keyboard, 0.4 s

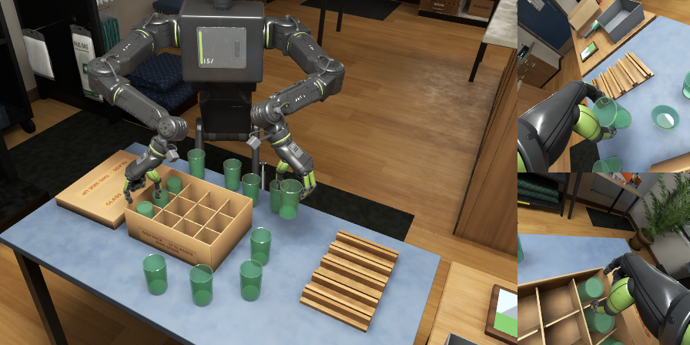R -299 846 1009, 3 100 -7, -96 1 -29, 41, tips 15 9 124, 14 85 125, 6 44 65, -10 41 58, -22 41 52. L 117 774 967, -4 100 2, -88 -4 47, 47, tips 15 -12 124, 24 -76 125, 6 -72 125, -10 -40 58, -21 -39 52. Base. Camera 981, 2 60 80, 100 -3 0

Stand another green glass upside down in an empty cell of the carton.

R> d32 r49 w39 q1 l25 z2 thumb 0 1 0 index 1 -2 0 middle 0 0 5 ring 0 -1 4 little 0 -1 3 L> a45 r19 w53 k2 e1 j25 x15 ring 0 -2 0 little 0 -1 -1
